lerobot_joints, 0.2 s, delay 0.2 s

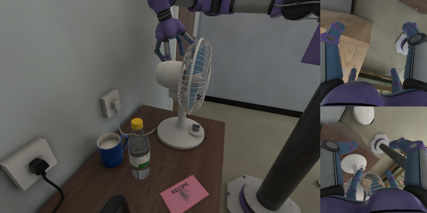R joints 3 91 92 -134 144 16, 386 -603 1096, -31 19 -93, -32 90 29, 124, tips 0 -72 179, 72 0 179, 0 72 179, -71 0 179. L joints 49 0 55 48 -131 138, 736 258 892, 0 0 -100, 0 -100 0, 195, tips 0 110 179, 110 0 179, 0 -110 179, -110 0 179. Camera 984 -119 1287, -60 -61 -52, -71 70 1
{"right_j1.pos": 2.8, "right_j2.pos": 91.0, "right_j3.pos": 91.7, "right_j4.pos": -133.6, "right_j5.pos": 143.6, "right_j6.pos": 16.0, "right_grip.pos": 63, "right_thumb_x.pos": 0.0, "right_thumb_y.pos": -71.9, "right_thumb_z.pos": 178.7, "right_index_x.pos": 71.5, "right_index_y.pos": 0.0, "right_index_z.pos": 178.6, "right_middle_x.pos": 0.1, "right_middle_y.pos": 71.5, "right_middle_z.pos": 178.6, "right_ring_x.pos": -71.5, "right_ring_y.pos": 0.0, "right_ring_z.pos": 178.6, "left_j1.pos": 48.7, "left_j2.pos": 0.0, "left_j3.pos": 55.3, "left_j4.pos": 47.5, "left_j5.pos": -130.8, "left_j6.pos": 137.5, "left_grip.pos": 100, "left_thumb_x.pos": 0.0, "left_thumb_y.pos": 109.8, "left_thumb_z.pos": 178.8, "left_index_x.pos": 109.9, "left_index_y.pos": 0.0, "left_index_z.pos": 178.8, "left_middle_x.pos": 0.0, "left_middle_y.pos": -109.9, "left_middle_z.pos": 178.8, "left_ring_x.pos": -109.9, "left_ring_y.pos": 0.0, "left_ring_z.pos": 178.8}

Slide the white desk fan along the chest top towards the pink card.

{"right_j1.pos": 0.5, "right_j2.pos": 85.8, "right_j3.pos": 90.9, "right_j4.pos": -129.8, "right_j5.pos": 138.8, "right_j6.pos": 21.6, "right_grip.pos": 63, "right_thumb_x.pos": 0.0, "right_thumb_y.pos": -72.2, "right_thumb_z.pos": 178.7, "right_index_x.pos": 71.2, "right_index_y.pos": 0.0, "right_index_z.pos": 178.7, "right_middle_x.pos": 0.2, "right_middle_y.pos": 71.2, "right_middle_z.pos": 178.7, "right_ring_x.pos": -71.2, "right_ring_y.pos": 0.0, "right_ring_z.pos": 178.7, "left_j1.pos": 48.7, "left_j2.pos": 0.0, "left_j3.pos": 55.2, "left_j4.pos": 47.5, "left_j5.pos": -130.8, "left_j6.pos": 137.5, "left_grip.pos": 100, "left_thumb_x.pos": 0.0, "left_thumb_y.pos": 109.8, "left_thumb_z.pos": 178.8, "left_index_x.pos": 109.9, "left_index_y.pos": 0.0, "left_index_z.pos": 178.8, "left_middle_x.pos": 0.0, "left_middle_y.pos": -109.9, "left_middle_z.pos": 178.8, "left_ring_x.pos": -109.9, "left_ring_y.pos": 0.0, "left_ring_z.pos": 178.8}
